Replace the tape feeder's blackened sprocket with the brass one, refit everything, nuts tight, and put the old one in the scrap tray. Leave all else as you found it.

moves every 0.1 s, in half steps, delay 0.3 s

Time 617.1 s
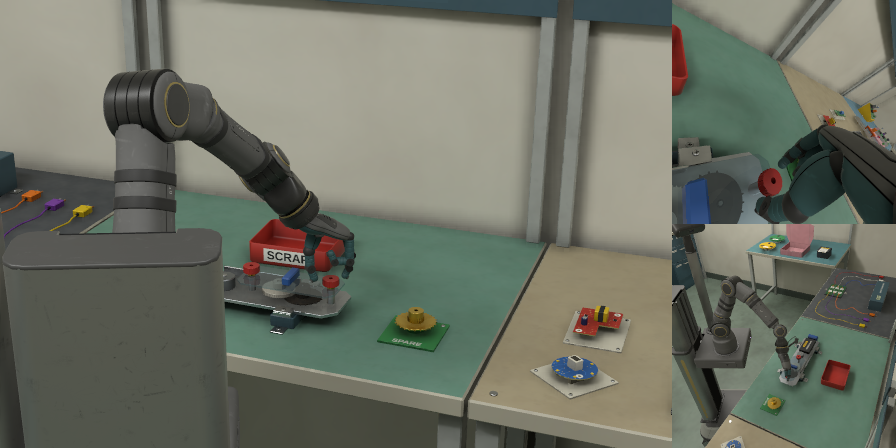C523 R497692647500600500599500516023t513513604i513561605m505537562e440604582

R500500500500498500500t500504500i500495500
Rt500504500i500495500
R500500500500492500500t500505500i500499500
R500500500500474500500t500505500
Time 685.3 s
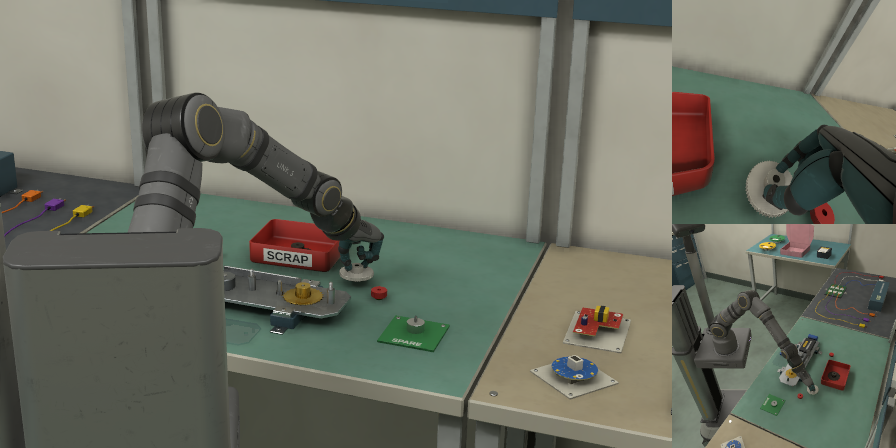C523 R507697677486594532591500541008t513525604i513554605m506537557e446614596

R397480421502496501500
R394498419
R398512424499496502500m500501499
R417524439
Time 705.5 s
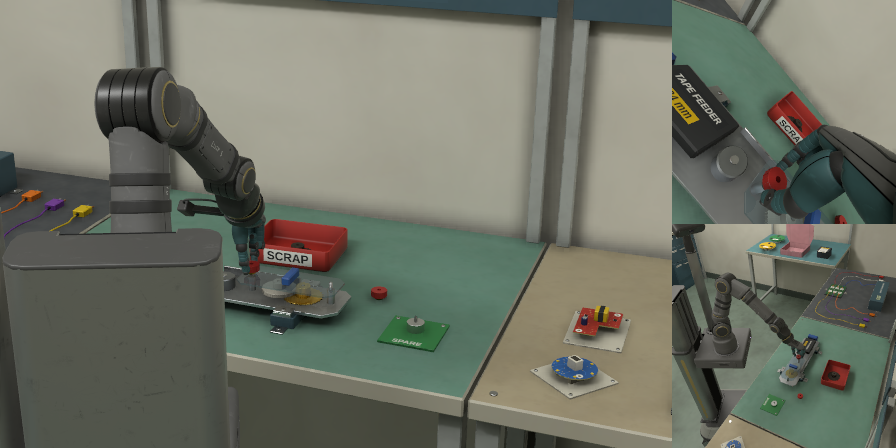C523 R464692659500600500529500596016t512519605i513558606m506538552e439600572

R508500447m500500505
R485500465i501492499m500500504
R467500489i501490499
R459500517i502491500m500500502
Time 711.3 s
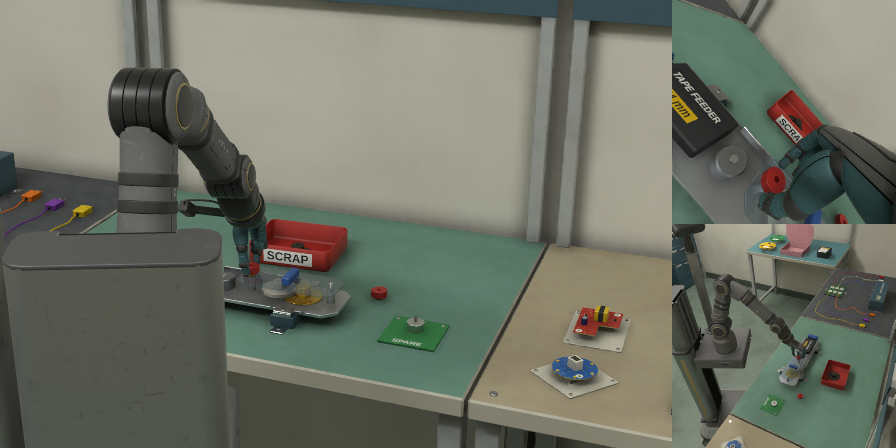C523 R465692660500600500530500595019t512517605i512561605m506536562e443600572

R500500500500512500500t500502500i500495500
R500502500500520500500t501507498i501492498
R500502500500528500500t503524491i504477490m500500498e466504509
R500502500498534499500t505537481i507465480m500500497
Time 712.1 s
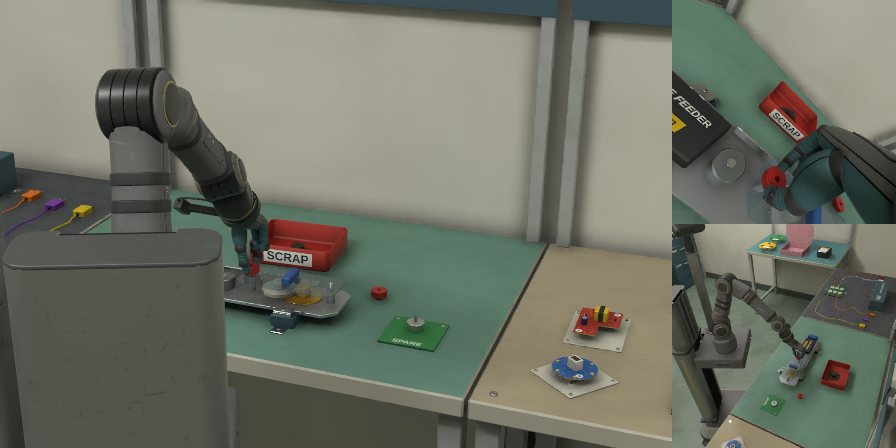C523 R464692660500600500547500588008t511525604i513554605m506536560e437601573

R502498501500540500500
R503498499501534498500t512539477m500500497
R503498499501528498500
R503498499500524500500
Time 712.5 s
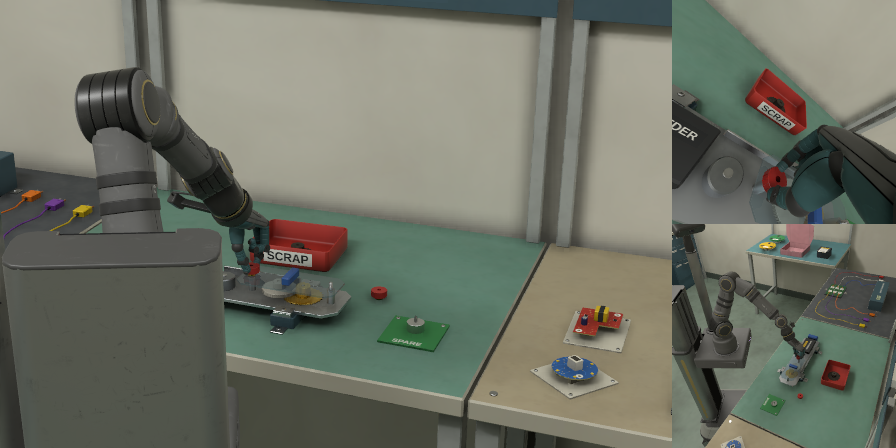C523 R464692660500600500565500576007t507525603i514554605m506537557e431602575

R503498499500522500500t514539477i507462476m500501498
R503498499500520500500
R503498499500520500500
R503500499500498500500t515539477i507462476
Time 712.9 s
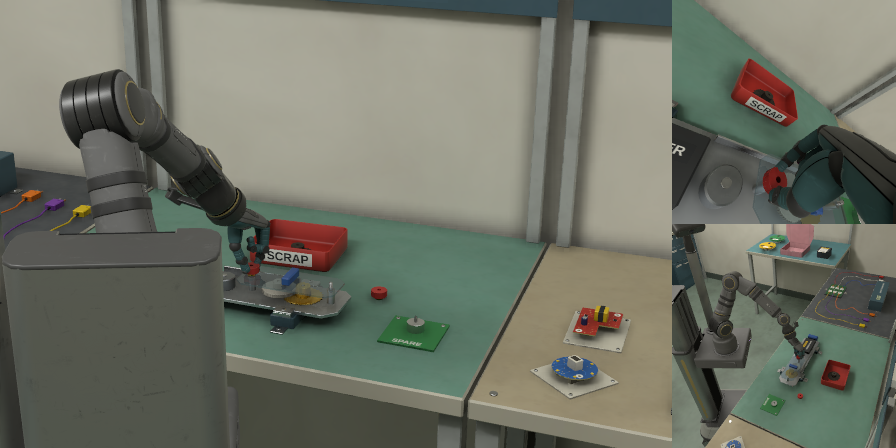C523 R464692660500600500576500565007t506526603i514554605m506537554e427604577

hold
Rt516539477
hold
hold
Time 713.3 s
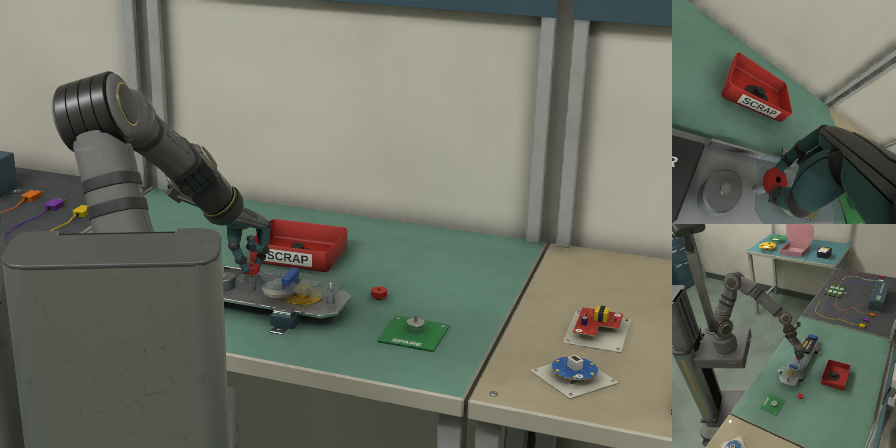C523 R464692660500600501579499561008t506526603i514554605m506538553e426604577

R500498500500512500500t516539476
R500498500500522500500
R500500500500532500500
R499500502500536500500
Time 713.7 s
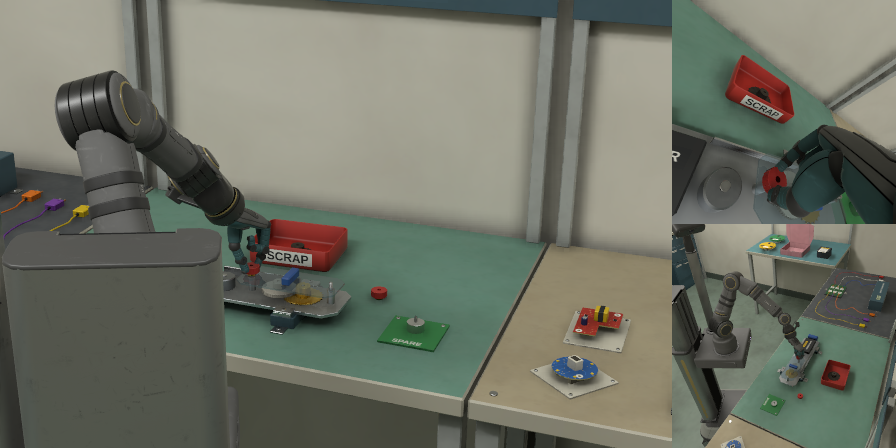C523 R464692660500600501578499563008t508525604i514554605m506538553e426604577

R499500502500538500500
R500500500500536500500
R500498500500526500500t516540476i508462477
hold
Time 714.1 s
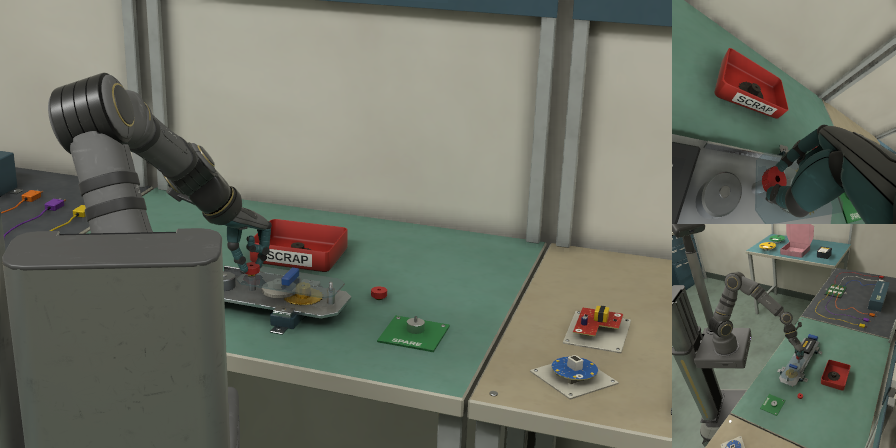C523 R464692660500600501587499550008t509525604i514554605m506538553e422606580

hold
hold
hold
Rt513532484i505470485
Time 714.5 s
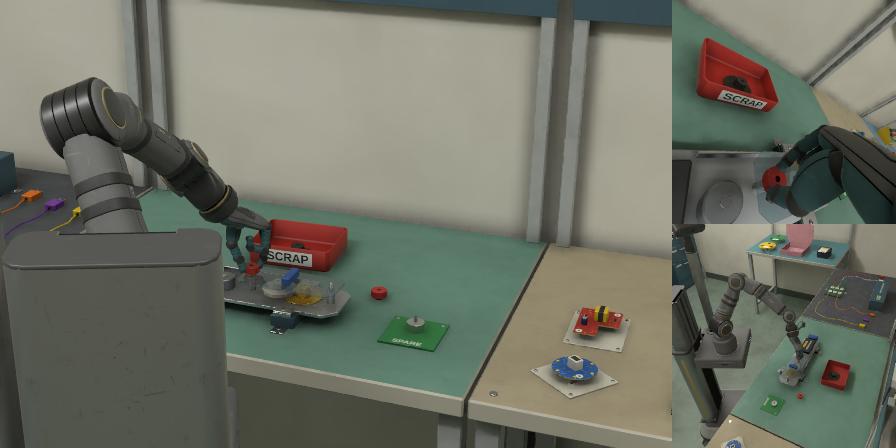C523 R464692660501600501592499538008t509525604i514554605m506538553e420608581

R502500501499500502500t505512497i501489497
R502498501t500499500i500501500
R502494501t500499500
R500474500500500500500t501499500i500502500
R507454499500496500500t502498500i500502500
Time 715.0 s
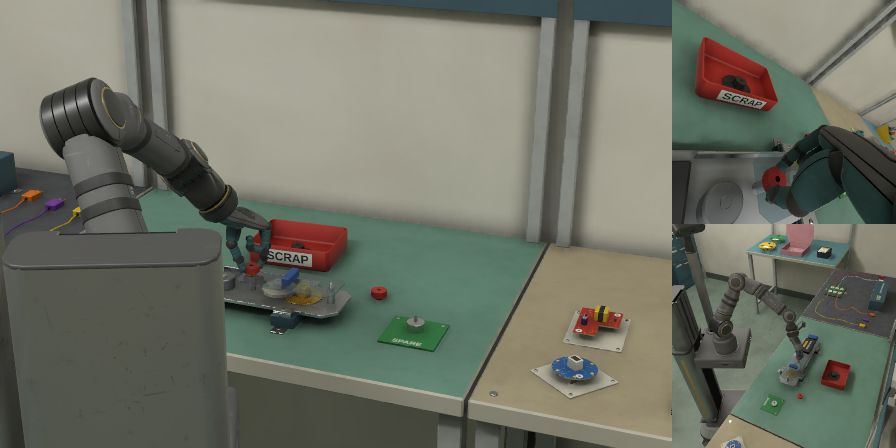C523 R464692660500600500592500538010t508524604i514556605m506538553e421608581

R539442503500486500500t502494500i500505500m500500501
R579448509500476500500t502489500i499511500m500499505
R614464512500466500500t502487500i499513500m500500505
R634480513500460500500t502491500i499508500m500500505
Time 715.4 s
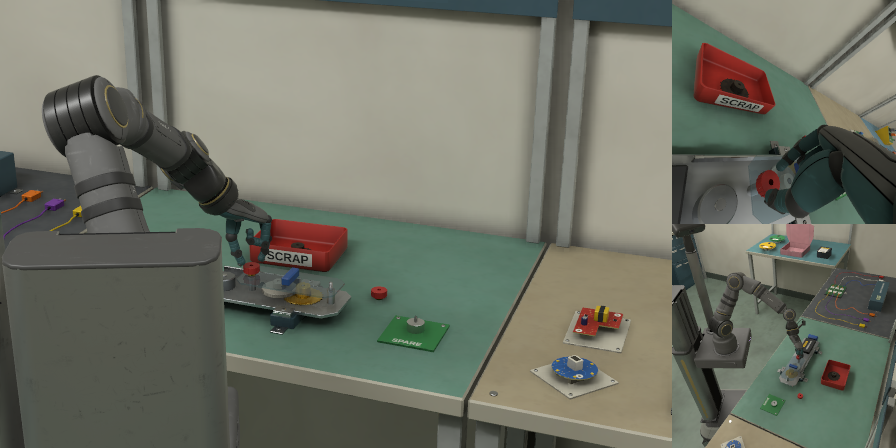C523 R465687660500600500591500540015t510521604i514559605m506538553e423606579

R643492514500456500500i500503500m500500505
R647498514501456498500
R647508514501454498500
R645520513501456498500
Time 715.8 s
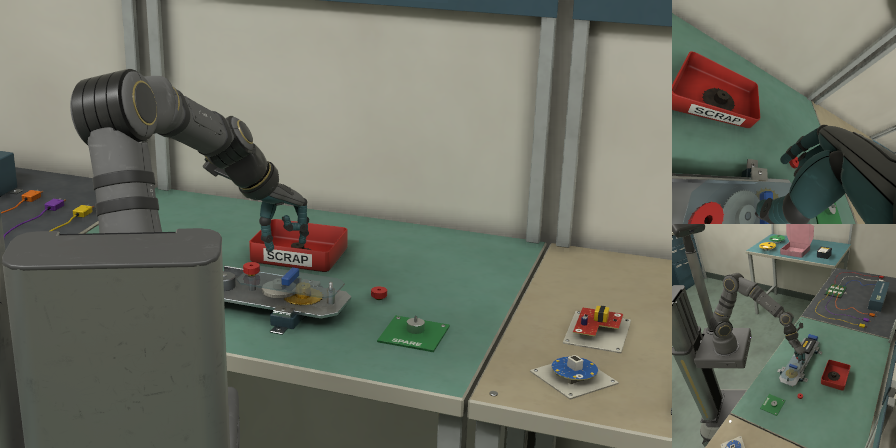C523 R484683662499600500582501558032t512509604i513570606m506537560e434604580

R633544511501458498500
R616566508503462499500
R581578505502468501500m499500501
R551574503502476501500
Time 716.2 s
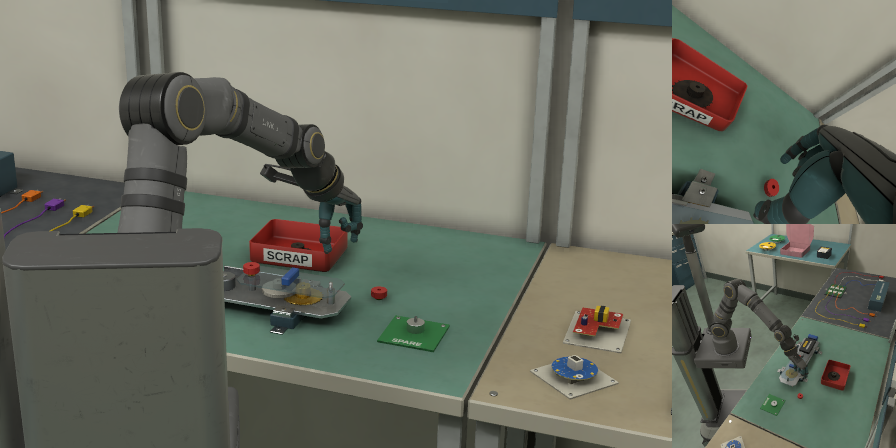C523 R506685664500600499565501576032t512509604i513570606m506537562e449606585

R522552501
hold
R502512501
hold
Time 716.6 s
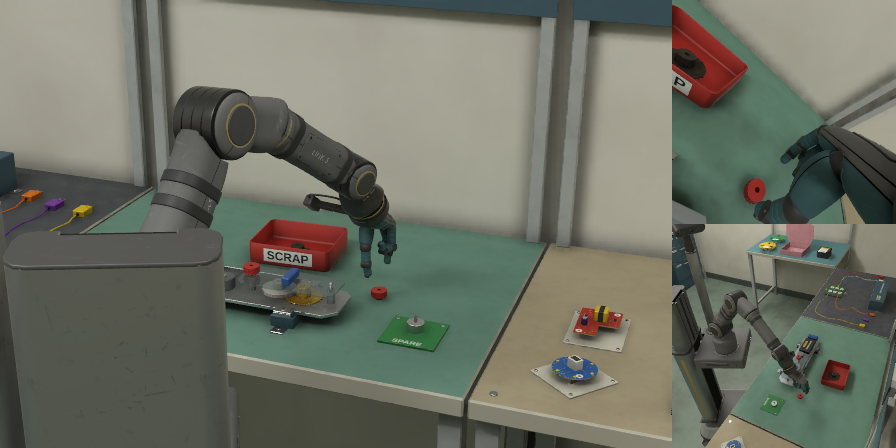C523 R517696665499600500554501584033t512508604i513570606m505537562e462611588

hold
hold
hold
hold
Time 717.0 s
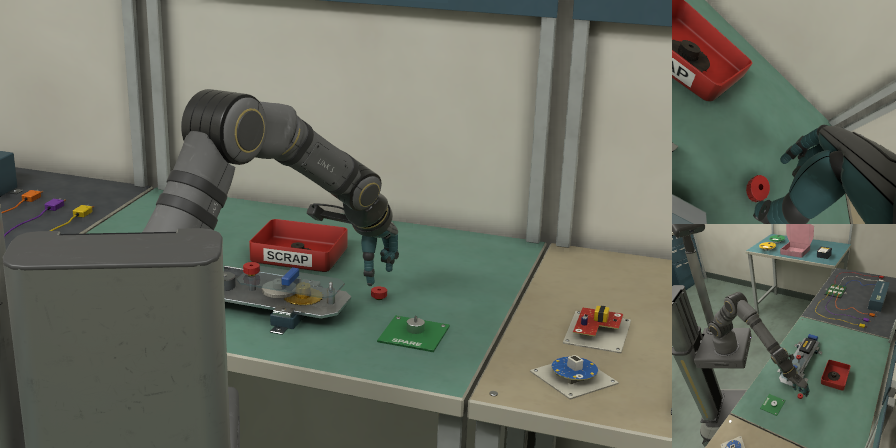C523 R517698665499600500553500585033t512508604i513570606m505537563e463612588

hold
R498500499
hold
hold
R500500500
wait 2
R498518499t501506501i500496500
R496534498
R496544498i500496500
R498540499t500504500i500495500
R500528500t500504500i500495500
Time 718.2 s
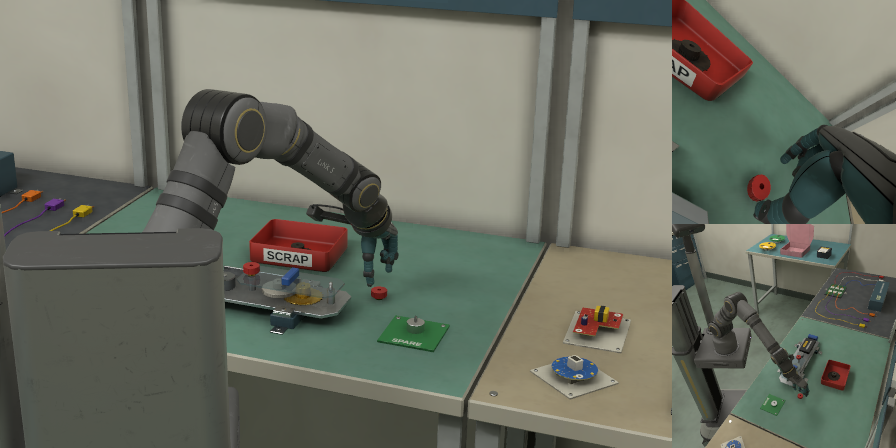C523 R517699664499600500553500585029t513511605i513568606m505537563e464612588

Rt500504500i500494500
Rt500505500i500494500
Rt500505500i500494500
Rt500505500i500494500
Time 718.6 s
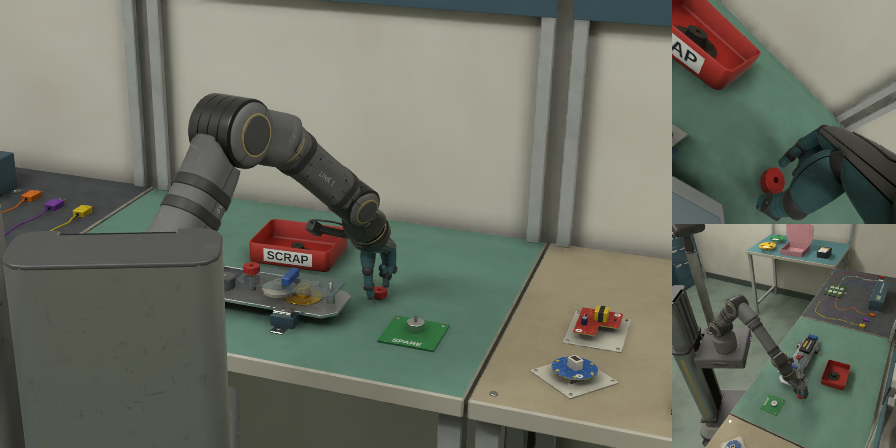C523 R516705664499600500553501585021t513516605i513563606m505537562e466614589

Rt500506500i500494500
Rt500506500i500493500
Rt500504499i500495499
R500496500t500508497i501491497m501500498
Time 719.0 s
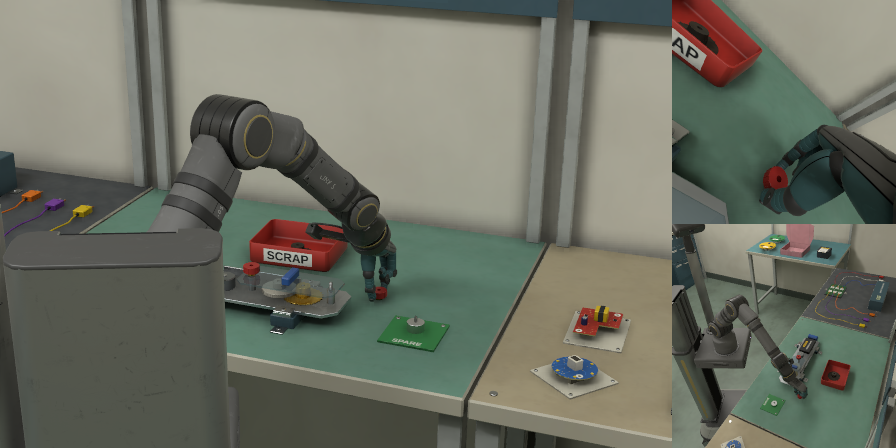C523 R516706664499600500553500585013t513521605i513556606m505537562e466614589

R500476500500494500500t501512496i502488496m501500497
R498452499500486500500
R494426494501474498500i501490497m500500497
R486414488500464500500t501511497
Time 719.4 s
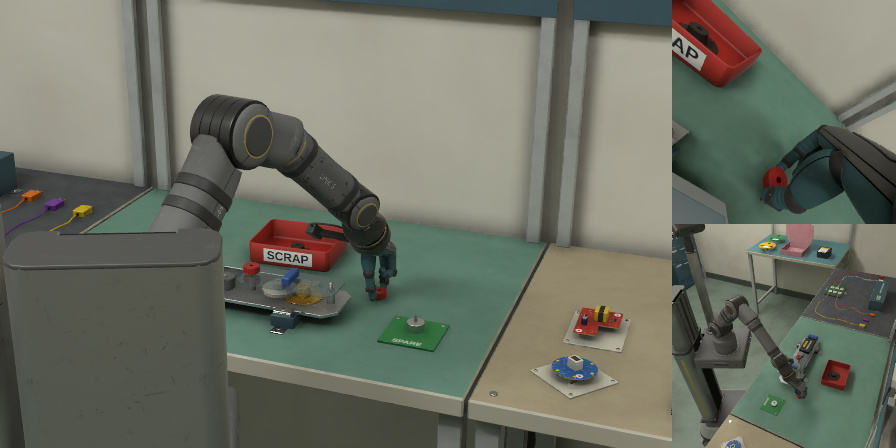C523 R516705664499600500553500585011t513522605i513554606m505537561e466614589

R476414478500456500500m500500497
R463424468500452500500
R449444459500452500500
R438464450500450500500m500500498
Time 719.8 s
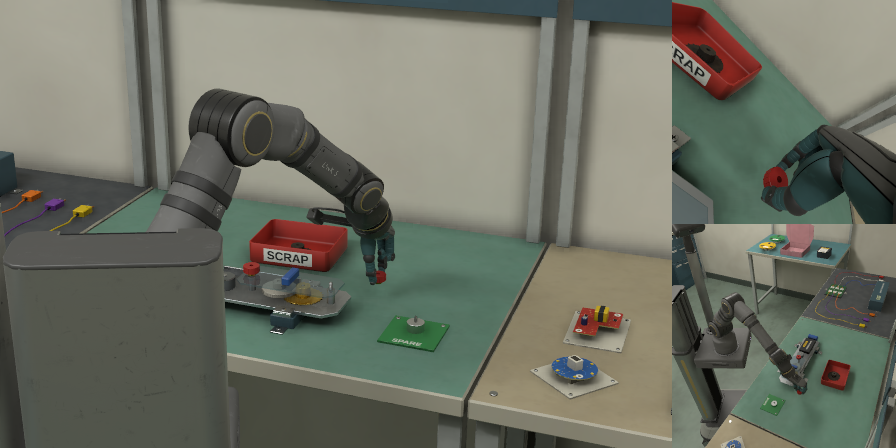C523 R515695663500600500540500591010t513523604i513555606m506537558e466609582

R430484444500452500500
R428498440502452501500
R437514448499460502500m500500498
R451522460499470502500
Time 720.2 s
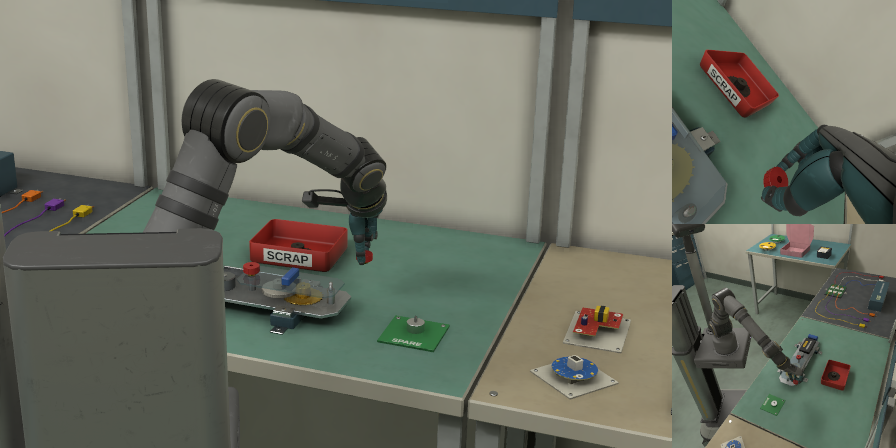C523 R507686657500600500515500599010t513523604i513555606m506537556e464604572

R469522477499482502500
hold
hold
hold
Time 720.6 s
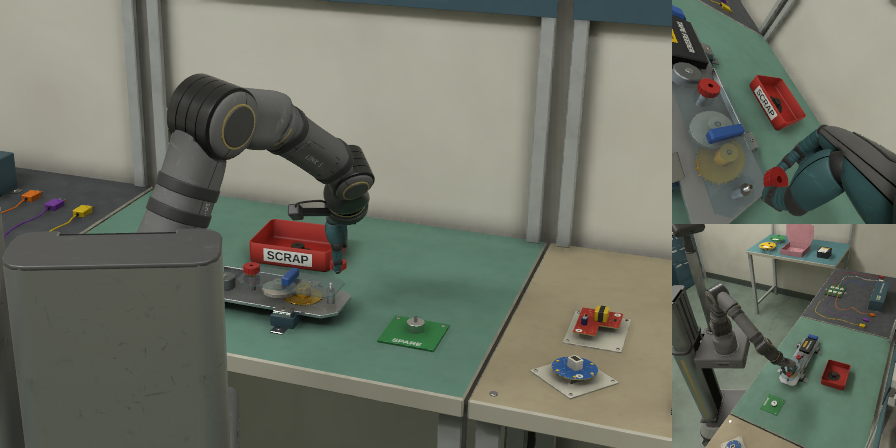C523 R498688649500600500494500600010t513523604i513555606m506537554e462602568

hold
hold
R500502500
R500506500
